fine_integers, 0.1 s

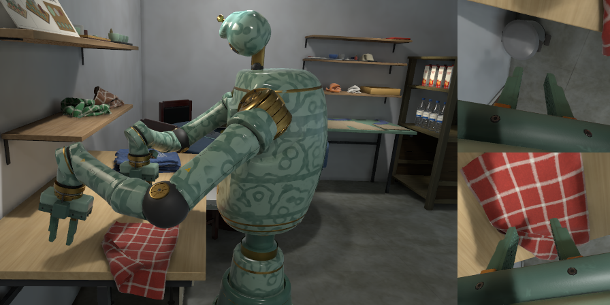R 398 12 948, 0 1 -100, -99 12 0, 45. L 540 258 944, 21 -1 -98, -98 -1 -21, 31. Base. Camera 167 1056 1397, -4 -96 -26, -100 3 5
39804,1216,94801,-20719,23462,93,4523,53973,25849,94448,-21155,21044,-2356,3100,0,0,0

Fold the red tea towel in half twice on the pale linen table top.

39814,-824,92956,-21129,23101,100,6023,53960,25869,94436,-21155,21040,-2350,3100,-1,8,0
